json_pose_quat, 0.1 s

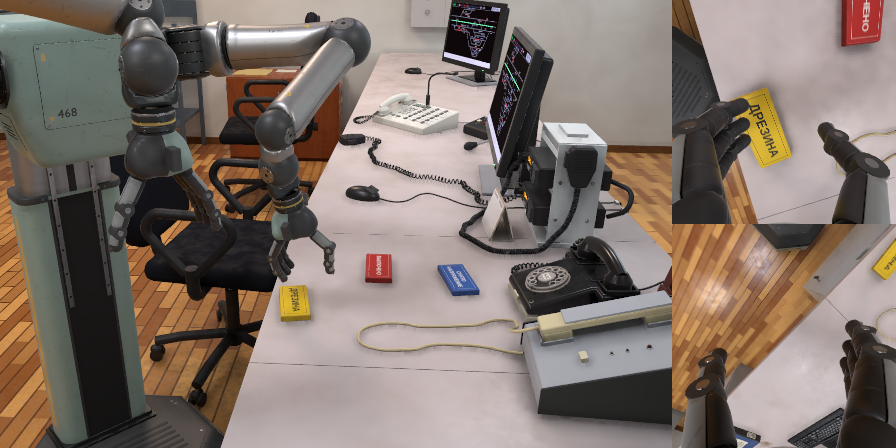R 535 -77 298, 0 0 -100, 0 100 0, 126, tips 0 -75 145, 23 74 147, 0 74 147, -23 74 147. L 417 284 75, 4 24 -97, 83 53 17, 76, tips 0 48 145, 23 -46 147, 0 -46 147, -23 -46 147. Camera 1369 -477 666, -69 61 -38, 66 75 0
{"right": {"position": [0.535, -0.077, 0.298], "rotation": [0.001, 0.000, -1.000, 0.001], "gripper": 0.126, "thumb": [0.000, -0.075, 0.145], "index": [0.023, 0.074, 0.147], "middle": [0.000, 0.074, 0.147], "ring": [-0.023, 0.074, 0.147]}, "left": {"position": [0.417, 0.284, 0.075], "rotation": [0.039, -0.471, -0.873, -0.119], "gripper": 0.076, "thumb": [0.000, 0.048, 0.145], "index": [0.023, -0.046, 0.147], "middle": [0.000, -0.046, 0.147], "ring": [-0.023, -0.046, 0.147]}}

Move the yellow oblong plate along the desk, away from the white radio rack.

{"left": {"position": [0.416, 0.267, 0.073], "rotation": [0.028, -0.388, -0.919, -0.056], "gripper": 0.077, "index": [0.023, -0.047, 0.147], "middle": [0.000, -0.047, 0.147], "ring": [-0.023, -0.047, 0.147]}}
